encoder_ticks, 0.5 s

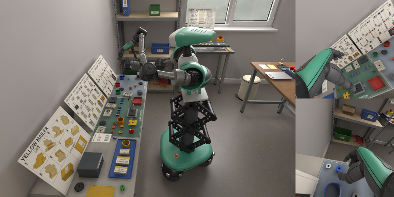R joints 54 34 -23 56 -1 -83 109, 643 -528 52, 38 -9 -92, -22 -97 0, 23, tips 15 20 125, 15 73 125, 6 43 74, -10 40 66, -21 39 60. L joints 109 16 -60 94 64 -111 66, 498 -9 420, 0 0 -100, -100 0 0, 96, tips 15 12 123, 21 -106 124, 4 -106 125, -13 -107 122, -28 -104 102. Torso joints 218. Base. Camera 264 1346 942, 6 -83 -55, -100 -6 -1
2668,2432,1785,2683,2037,1109,3290,23,15,20,125,15,73,125,6,43,74,-10,40,66,-21,39,60,3291,2235,1360,3115,2778,787,2797,96,15,12,123,21,-106,124,4,-106,125,-13,-107,122,-28,-104,102,218,0,0,2048

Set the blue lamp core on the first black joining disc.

2697,2394,1771,2570,2014,1183,3307,7,15,32,124,15,62,125,7,43,74,-10,40,66,-21,39,59,3291,2235,1360,3115,2778,787,2797,96,15,12,123,21,-106,124,4,-106,125,-13,-107,122,-28,-104,102,218,0,0,2048
